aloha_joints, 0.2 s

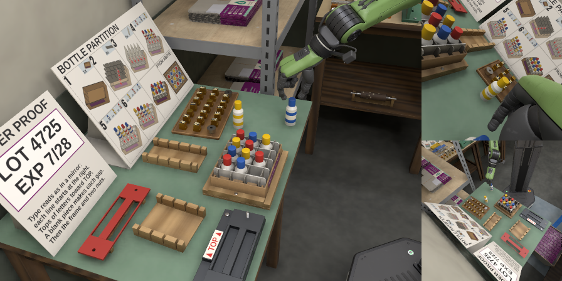R joints -25 30 101 -46 34, 338 -367 95, -4 -13 -99, 96 -29 0, 16, tips 15 25 124, 15 68 126, 6 44 74, -10 40 66. Torso joints 924. Base. Camera 808 456 688, -22 -75 -62, -95 31 -5
[-0.430, 0.519, 1.769, -0.798, 0.599, 0.17, 0.015, 0.025, 0.124, 0.015, 0.068, 0.126, 0.006, 0.044, 0.074, -0.010, 0.040, 0.066, 0.924, 0.000, 0.000, 0.000]

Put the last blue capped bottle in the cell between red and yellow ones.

[-0.420, 0.502, 1.724, -0.757, 0.572, 0.16, 0.015, 0.025, 0.124, 0.015, 0.068, 0.125, 0.006, 0.044, 0.075, -0.010, 0.040, 0.066, 0.924, 0.000, 0.000, 0.000]
